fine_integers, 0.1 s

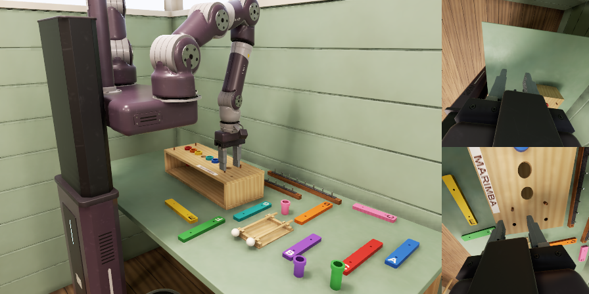R 289 -145 900, 1 1 -100, 100 -6 1, 48. L 141 445 1015, 0 0 -100, 100 -6 0, 37. Base. Camera -427 -946 1298, 62 73 -30, 76 -65 0
28947,-14478,90011,22878,21496,246,4825,14136,44490,101541,-22913,-21475,20,3739,0,0,0

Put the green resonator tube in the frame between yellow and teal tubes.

27713,-20037,89762,22803,21413,97,4825,14133,44529,101533,-22893,-21463,2,3739,-6,0,-1
